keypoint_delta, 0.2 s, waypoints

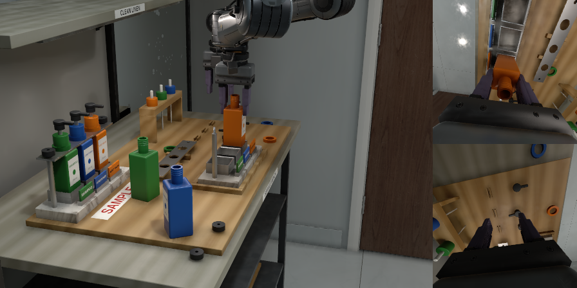R 11 433 1688, 0 100 0, 96 0 -29, 58. L 48 422 1435, 0 100 1, -96 0 29, 49. Base. Camera 580, 0 34 94, 100 0 0

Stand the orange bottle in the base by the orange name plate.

R500500500500500500500500500 L500504500506500498494500502 B500500500
